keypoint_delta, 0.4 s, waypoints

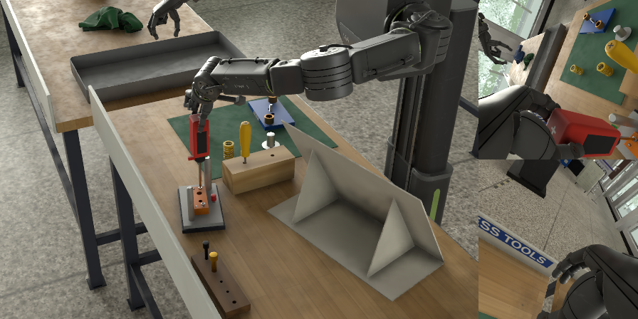R -224 798 1838, 0 100 0, -98 0 -21, 45, tips 12 10 104, 20 68 105, 6 68 105, -9 34 56, -18 33 50. L -110 846 1410, -30 95 -3, 8 -1 -100, 35, tips 21 -16 104, 20 -65 106, 5 -61 105, -8 -36 47, -18 -35 43. Base. Camera 1093, 0 56 83, 100 1 0

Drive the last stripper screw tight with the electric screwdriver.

R500500500505500501496500499t500500500i500500500m500501500r500500500l500500500 L498492509512501502496499470t496462485i498523494m499518492r500500500l500500500 B500500500
